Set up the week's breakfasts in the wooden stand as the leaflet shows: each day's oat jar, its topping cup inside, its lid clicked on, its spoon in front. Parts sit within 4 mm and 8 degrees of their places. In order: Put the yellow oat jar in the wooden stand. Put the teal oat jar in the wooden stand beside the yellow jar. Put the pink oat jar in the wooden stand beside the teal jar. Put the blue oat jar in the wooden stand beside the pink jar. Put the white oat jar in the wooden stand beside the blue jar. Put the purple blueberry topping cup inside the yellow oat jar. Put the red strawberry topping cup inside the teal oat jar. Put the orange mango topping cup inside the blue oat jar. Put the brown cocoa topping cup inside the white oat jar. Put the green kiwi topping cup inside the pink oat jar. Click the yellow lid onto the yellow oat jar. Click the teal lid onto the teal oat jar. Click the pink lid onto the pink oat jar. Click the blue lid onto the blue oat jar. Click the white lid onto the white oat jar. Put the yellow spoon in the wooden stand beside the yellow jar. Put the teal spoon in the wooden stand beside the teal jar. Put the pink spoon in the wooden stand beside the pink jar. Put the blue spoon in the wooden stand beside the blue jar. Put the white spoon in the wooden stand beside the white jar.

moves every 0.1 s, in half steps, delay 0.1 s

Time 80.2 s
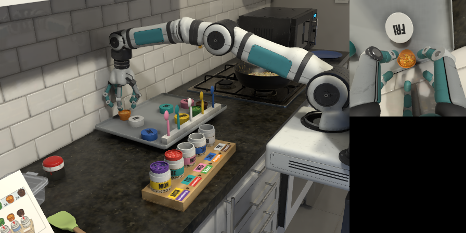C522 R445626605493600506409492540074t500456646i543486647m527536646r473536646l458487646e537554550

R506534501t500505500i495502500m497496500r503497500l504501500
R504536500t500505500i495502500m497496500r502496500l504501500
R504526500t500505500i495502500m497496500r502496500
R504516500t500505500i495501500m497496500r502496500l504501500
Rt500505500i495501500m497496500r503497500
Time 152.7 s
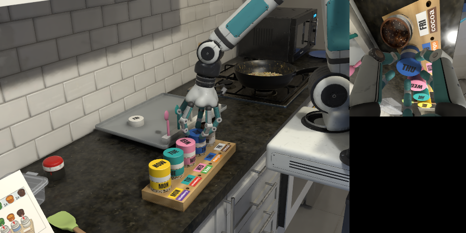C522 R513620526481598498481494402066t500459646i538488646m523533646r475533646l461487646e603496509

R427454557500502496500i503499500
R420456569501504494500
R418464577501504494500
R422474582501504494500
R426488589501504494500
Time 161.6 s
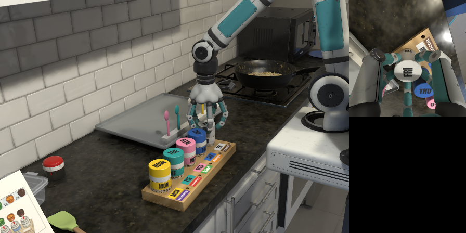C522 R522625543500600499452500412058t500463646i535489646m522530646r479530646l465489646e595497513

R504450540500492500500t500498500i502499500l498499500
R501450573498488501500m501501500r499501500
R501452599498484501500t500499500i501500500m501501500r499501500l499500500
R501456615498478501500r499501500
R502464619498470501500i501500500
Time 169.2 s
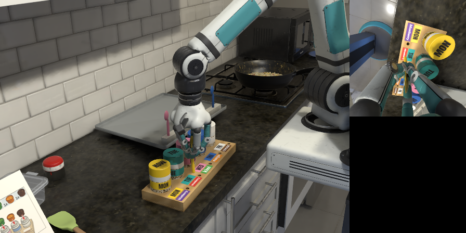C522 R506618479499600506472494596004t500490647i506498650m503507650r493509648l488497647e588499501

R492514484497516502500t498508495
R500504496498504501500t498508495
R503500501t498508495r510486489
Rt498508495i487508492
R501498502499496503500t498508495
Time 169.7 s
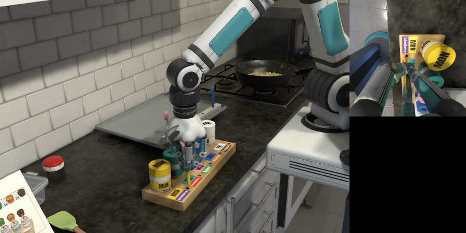C522 R504623474499600505487495599003t500490647i506498650m503507650r493508648l488497647e583500499

R501500502501488509500t498508496m492482489
R503500501503482512500t498508496i488508493m493483490r510487490l513505492
R503502501t499506497i491506495m493488492r508489492l511504494
R503506501t499506497
R501508502t499506497
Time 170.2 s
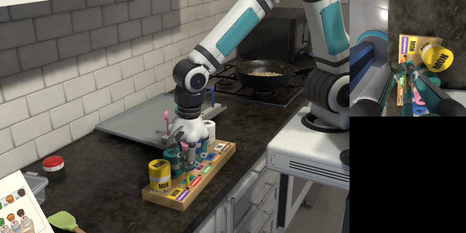C522 R504623474493600506479493597004t500490647i506498650m503507650r493508647l488496647e585500499

R501508502t499506497m493487493r509489492
R501508502
R503510501
R503510501
R503510501
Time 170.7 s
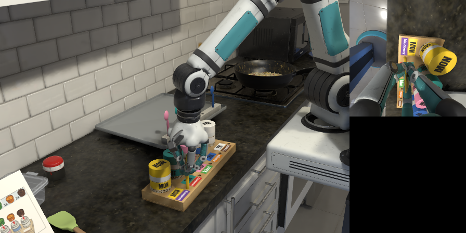C522 R504626474493600506479493597004t500490647i507498650m503507650r493509647l488496647e583500498

R501510502
R501510502
R503508501
R503508501
R503510501
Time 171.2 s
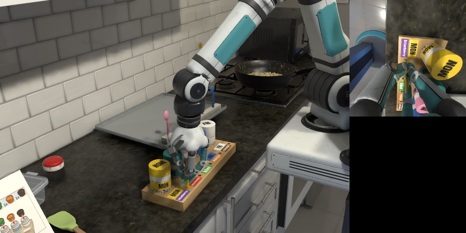C522 R504629474493600506479493597004t500490647i507498650m503508650r493509647l488496647e581501498

R503508501
hold
R501500502
hold
hold
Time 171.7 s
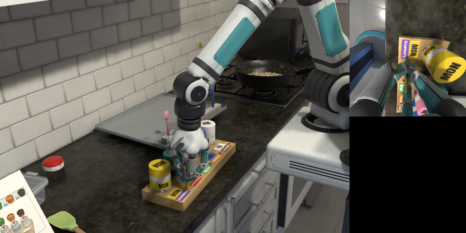C522 R504631474493600506479493597004t500490647i507498650m503508650r492508647l488496647e580501497

R503490501t499507496i489506494m492486491r510488491l513505493
R503478501t499508496i487507493m491484490r511487490l514505492
R503472501t499506497i491506495m493487492r509489492l511504494
R501472502t499506497i491505495m494487492
R501474502t499506497m493487492
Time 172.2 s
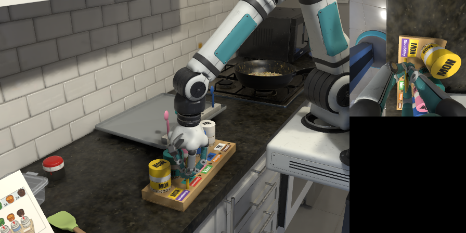C522 R504627474493600506479493597004t500490647i507498650m503507650r493508647l488496647e583501498

R501478502t499506497
R503486501
hold
hold
hold
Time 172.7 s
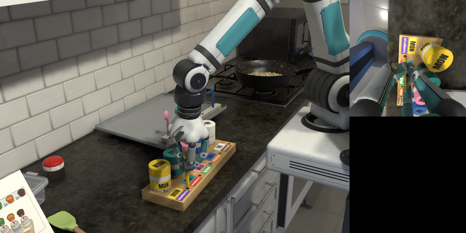C522 R504623474493600506479493597004t500490647i507498650m503508650r493508647l488496647e585500499

R501498502498504504500
R502496503491514508500
R505496504490514506500
R504498502495508503500
R501502502
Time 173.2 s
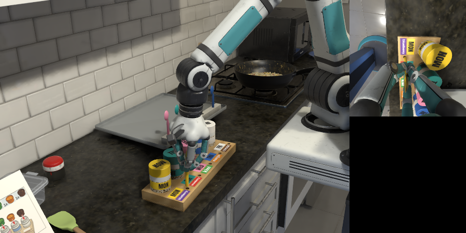C522 R504623474489599502486497599004t500490647i507498650m503507650r493508647l488496647e587499500

R501506502
R501508502
R503508501
R504508502
R504510502
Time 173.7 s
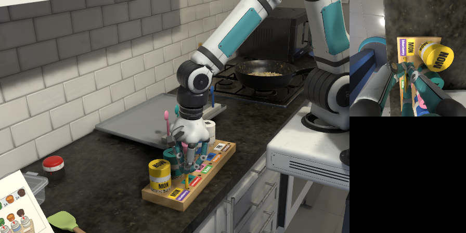C522 R504625474489599502487497599004t500490647i507498650m503508650r493508647l488496647e586499500

R503498501t499507496i490505495m493486492r511489491l512505492
Rt499507496i489505494m492486491r511488491l513506492
Rt499507496
Rt499507496m491486491l512505492
Rt499507496
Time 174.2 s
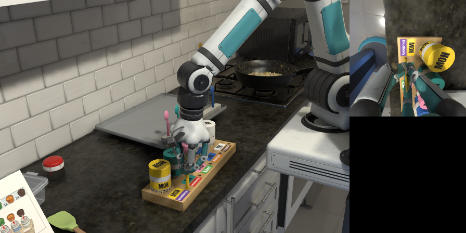C522 R504625474489599502487497599004t500490647i507498650m503507650r493509647l488497646e586499500

Rt499507496i489506494
R501498502t499506497i491505495m492487492r509489492l511504494
R501494502t499506497
R501486502t499506497
R503482501t499506497m493487493
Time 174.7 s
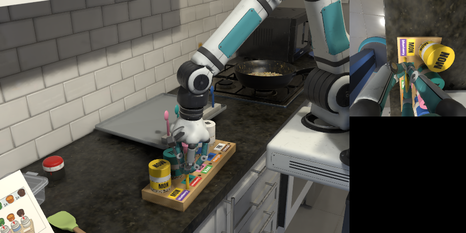C522 R504625474489599502487497599004t500490647i507498650m503508650r493509647l488496646e586499500

R503484501
R501490502
R501494502
hold
hold
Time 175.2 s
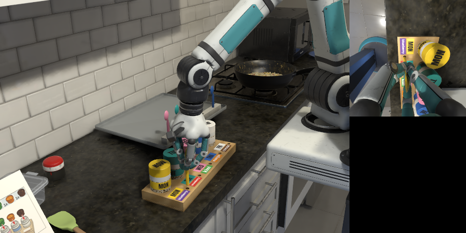C522 R504622474489599502487497599004t500489647i507498650m503507650r493508647l488496647e588499501

hold
R503502501500496500500
R501508502503490501500
R501510502506488501500
R502510499506488501500
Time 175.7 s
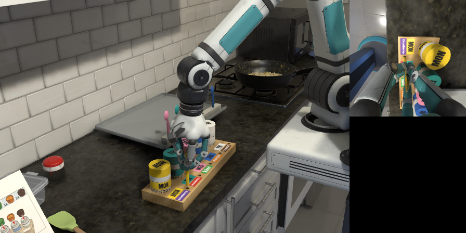C522 R504622474489599502483496599004t500489647i507498650m503507651r493508647l488496647e588499500

R502508499
R503508501t499506497
R504510502t499506497
R501510502t499506497m493487492
R501510502t499506497i491506495
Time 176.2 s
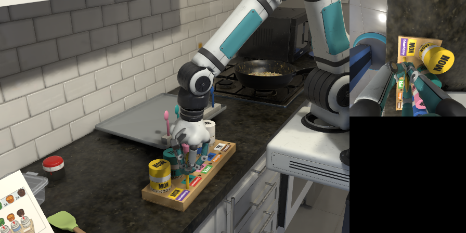C522 R504625474488599504478493597004t500489647i507497650m503508651r493508647l488496647e586499499

R503510501t499507496
R503508501t499507496
R501508502t499506496
R501510502t499506497
R503510501
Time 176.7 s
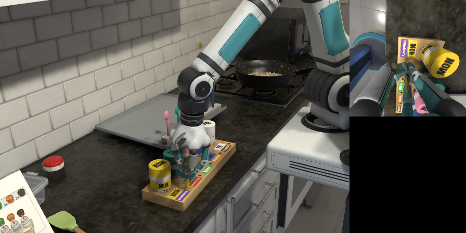C522 R504628474488599504478493597004t500490647i507498650m503507650r493509647l488496647e584500499

R503508501
R503508501
Rt499506497
R501500502t499506497
R501498502t499508496i489506494m492486491r511488490l513505492
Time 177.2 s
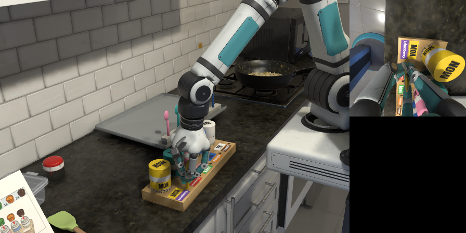C522 R504631474488599504478493597004t500490647i507498650m503507650r493508647l488496647e582501498

Rt499508496
Rt499508496
Rt499508496
Rt499507496
Rt498507496
R503492501t499506496i491506495m493487492r510489492l511504494
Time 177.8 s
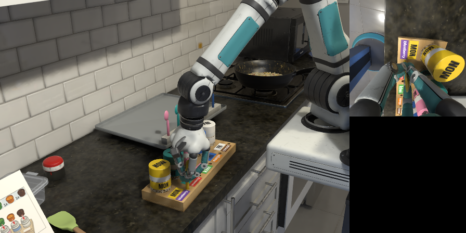C522 R504631474488599504478493597004t500490647i507498650m503507650r493509647l488496646e582501498

R503482501t499506496
R501474502t499506497
R501472502t499506497
R503472501
R503474501t499506497
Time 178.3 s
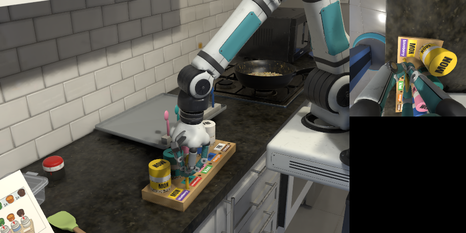C522 R504625474488599504478493597004t500490647i507498650m503507650r493509647l488496646e586499500

R501480502t499506497
Rt499506497
R501496502t499506497
Rt499506497
Rt499507497r509489492
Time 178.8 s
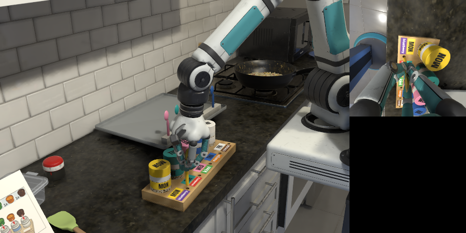C522 R504622474488599504478493597004t500489647i507498650m503507650r493509647l488496646e588499500

R503502501498500501500t499507497
R504506502t499506497
R502508503497500502500t499506496
R502510503t499506496
R502510503t499506496
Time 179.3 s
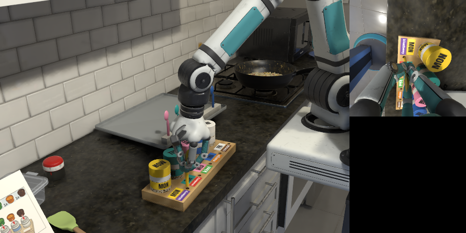C522 R504624474487599503478495598004t500490647i507498650m503508650r493509647l488496647e588499500

R503508501t499506497
R503508501t499507497
R501510502t499507497
R501510502t499507497
R503508501t499506497
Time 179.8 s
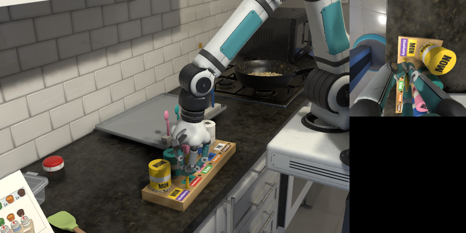C522 R504627475487599502478495598004t500490647i507498650m503508650r493508647l488496647e586499500

R503508501t499506496
R501510502t499507496
R501510502t499507496
R503510501t499506497
R503508501t499506497
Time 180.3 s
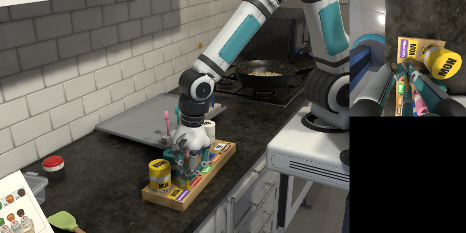C522 R504630474487599502478495598004t500490647i507498650m503507650r493508647l488496647e584500499

R501504502t499506497
Rt499507497
Rt499508496i490507494m492486492r510488491l512505493
Rt499508495i488508493m491485491r511487490l513505492
Rt499505497i492504496m494489494r508491493l509504495
Rt500502499i497502499m498496498r503496498l504501498
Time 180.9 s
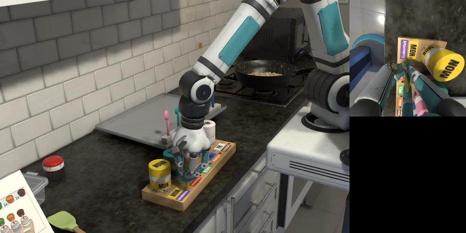C522 R504631474487599502478495598004t500490647i507498650m503508650r493508647l488496646e583500499

Rt500500501i501500500m501500499r500501500l499500500
Rt500499500i501500500m501501498
Ri502500499m501501498r500501500l499500500
Rt500499499i506498500m501501498r500500499
R503500501t500497500i507498499m502501499r499501499l498499500
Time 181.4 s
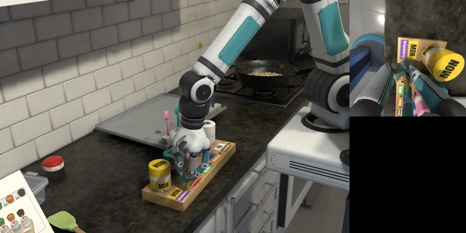C522 R504631474487599502478495598008t500488648i508497651m505510650r492510648l486496647e583500499

R503496501t500494499i507498497m504504498r497504499l494498499
R503490501t500492499i509497497m506507498r496506499l491497499
R501482502t500491500i510497498m507508499r495508500l489496500
R501474502t500490500i511497499m508509500r494509500l489496501
R501460502t500490500i511497500m507509500r494510500l489496501
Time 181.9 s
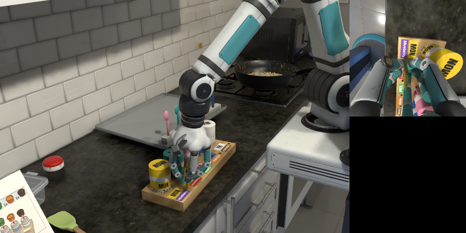C522 R504629474487599502478495598023t500480647i518494647m510516647r488515646l478493646e584500499

R502450503t500491500i510497500m506508500r494509500l491497501
R502442511r497505500
R500440523499496498500l498499500
R498446553498490497500l501500500
R496458588498484497500
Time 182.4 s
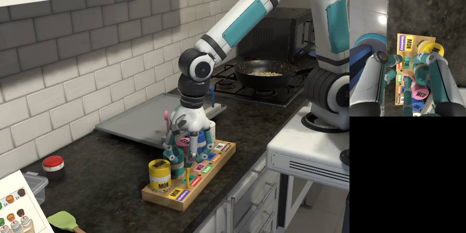C522 R504616477487599502477496597048t500468647i530491647m518526647r481526647l466489647e593498503

R494466610498478497500l503501500
R494470622499472494500
R494474626499464491500
R495480628499458491500
R494490626501454490500
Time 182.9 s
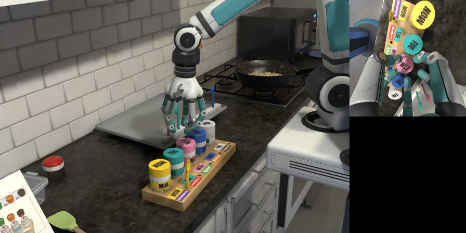C522 R502606506493600496455500589048t500468647i531490647m519526647r481526647l469490647e597497508

R494496622501448487500
R494502622501446487500
R493502625503448489500
R492500623504456491500
R492496619505464492500
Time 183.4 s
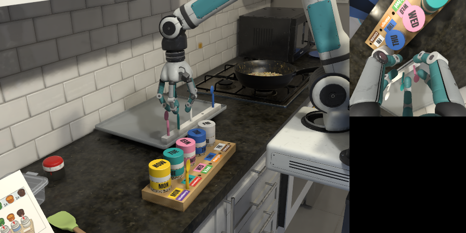C522 R500605540505600495419507558048t500468647i531490647m519526647r481526647l470490647e585500515

R494496596504474495500
R496496569502484496500
R500498538503494498500
hold
hold
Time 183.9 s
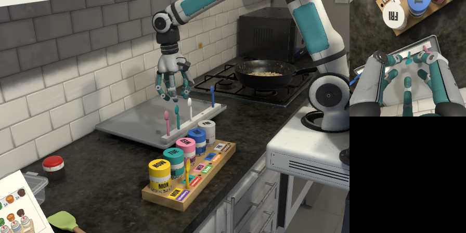C522 R498605563510599498409510540048t500468647i531490647m519526647r481526647l470490647e577503523

hold
R503510501t500502500i498500500m499498500r501499500l502501500
R504522502t500506500i495501500m497495500r503496500l505502500
R504526502l506502500
R503528501t500506500i495502500m497495500r503496500l506502500
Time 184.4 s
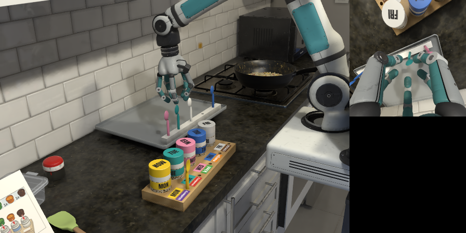C522 R499607563510599499409510540044t500470647i529490647m518524647r482525647l471491647e576504523

R503538501t500506500i495502500m496495500r503496500l506502500
R503550501t500506500i495502500m496495500r503496500l506502500
R503550501t500506500i494502500m496495500r503496500l506502500
R503540501t500506500i494502500m496495500r503496500l506502500
R504528500t500506500i494502500m496495500r503496500l506502500
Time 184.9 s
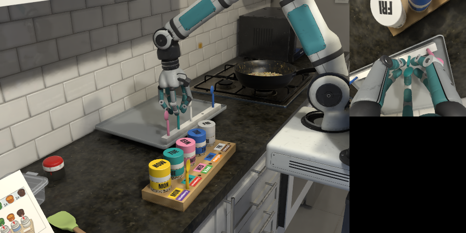C522 R498619563511599499409510540027t500480647i522493647m512517647r487519647l480494647e572506526

R504520500t500506499i494502499m496495499r503495499l506502499
R503514501t500506499i494502499m496495499r503495499l507502499
R501510502t500506500i494502500m496495500r503496500l506502500
R503506501m497496500r503497500l505502500
R503502501t500505500i495502500m497495500r503496500l506502500
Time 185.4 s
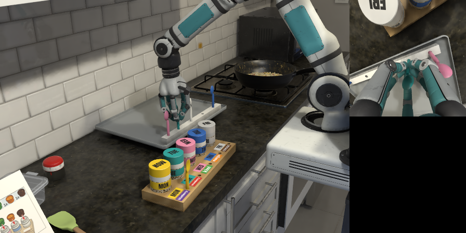C522 R498625563510599499409510540009t500489647i513496647m507510647r491512647l489497648e569507527

R503502501t500500499i493502499m500499499r503496500l502500499
Ri492502501r503495500
R503502501500498500500i492502501r504495499
Rt500503499i494502496m497496498r502497498l506502497
Rt500507497i488504490m494491495r504495495l510504495
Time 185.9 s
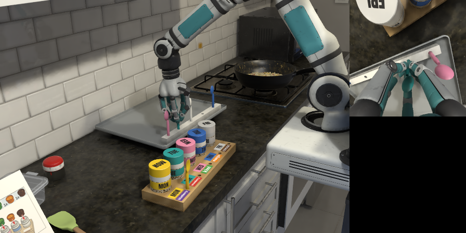C522 R498626563510599499409510540007t500489647i510497651m507510647r493509648l489496648e569508527

Rt500510495i484505487m492488492r507491492l514505492
Rt500510495i483506487m491488492r508490492l515505491
R504498500500498500500t500509495
R504496500i484505489
R503490501
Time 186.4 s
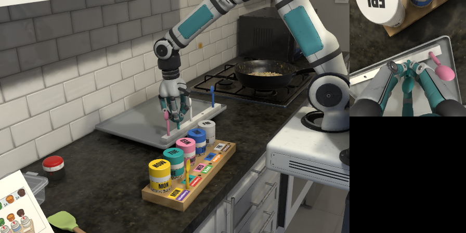C522 R499626563511599499409510539004t500491647i509497648m506509647r494509646l491497647e569508527

R503474501
R503458498500496500500
R514442484500476500500
R524432466500452500500
R534434448500430500500m492487491r507490493l514504492
